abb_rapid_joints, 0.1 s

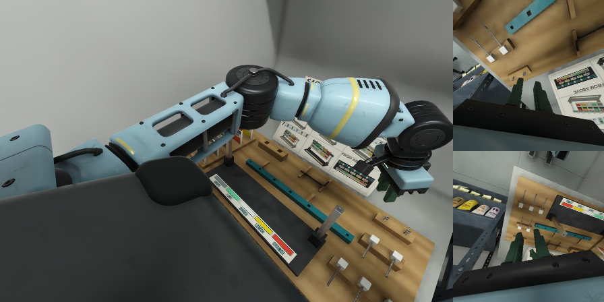R joints 126 30 -82 113 -78 93 -126, 413 -75 1144, 15 9 -98, -52 85 0, 22. L joints 116 13 -100 70 94 -68 13, 616 24 1008, 22 -18 -96, 69 72 2, 22. Torso joints 463. Base. Head 51 41. Camera 130 65 1388, 47 58 -66, 78 -63 0
T_ROB_R: MoveAbsJ [126.0,30.0,-82.2,113.4,-78.4,93.0,-126.4], vmax, fine, tool0;
T_ROB_R: g_MoveTo 22.3;
T_ROB_L: MoveAbsJ [115.8,12.9,-99.9,69.6,93.8,-68.4,13.0], vmax, fine, tool0;
T_ROB_L: g_MoveTo 22.4;
Set_torso [462.8];
Set_base [0.0,0.0,0.0];
Set_head [51.3,41.5];

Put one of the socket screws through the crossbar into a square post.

T_ROB_R: MoveAbsJ [125.7,30.0,-82.4,113.4,-78.6,92.8,-126.4], vmax, fine, tool0;
T_ROB_L: MoveAbsJ [112.3,6.5,-100.7,60.0,92.0,-62.5,15.0], vmax, fine, tool0;
Set_torso [464.1];
Set_head [51.2,41.5];
